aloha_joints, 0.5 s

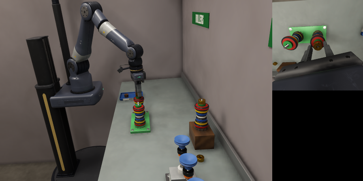R joints 34 37 86 0 57 -49, 441 -258 153, 1 0 -100, -25 97 0, 40. Torso joints 520. Base. Camera 487 -1329 580, -5 93 -36, 100 2 -9
[0.598, 0.639, 1.509, 0.004, 0.987, -0.852, 0.36, 0.520, 0.000, 0.000, 0.000]

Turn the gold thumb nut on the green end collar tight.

[0.597, 0.638, 1.510, 0.001, 0.987, -1.950, 0.36, 0.520, 0.000, 0.000, 0.000]
